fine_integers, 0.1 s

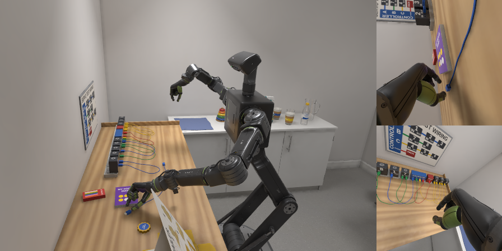R 372 -376 330, 4 4 -100, 86 -51 2, 7, tips 15 31 125, 15 63 125, 7 44 74, -10 40 66, -21 39 59. L 606 314 33, 62 45 -65, -63 77 -7, 13, tips 14 -27 124, 15 -67 126, 7 -44 74, -10 -40 66, -22 -39 59. Base. Camera 480 1313 781, -11 -93 -35, -99 10 3
37162,-37582,33001,-27202,-15487,-886,692,1471,3119,12470,1546,6261,12545,651,4361,7385,-983,4016,6617,-2094,3925,5920,60587,31438,3309,-8092,21439,2803,1314,1431,-2736,12393,1518,-6725,12566,665,-4374,7398,-969,-4010,6573,-2154,-3921,5934,0,0,0

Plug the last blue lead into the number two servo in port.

37179,-37568,33000,-27194,-15483,-888,673,1486,3124,12472,1529,6312,12535,641,4314,7324,-985,4014,6624,-2143,3922,5862,60791,31771,2339,-8185,21412,2855,1302,1392,-2714,12397,1501,-6725,12545,654,-4334,7324,-979,-4023,6496,-2134,-3914,5899,5,-13,-1
